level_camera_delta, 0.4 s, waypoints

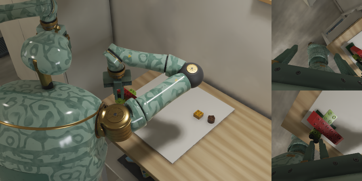R -108 915 974, 0 100 0, 100 0 9, 15. L -374 786 1132, 0 100 0, 97 0 -25, 110. Base. Camera 1822, -3 67 74, 100 4 0

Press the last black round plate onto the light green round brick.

R499504501500500500486 L500500500 B500500500
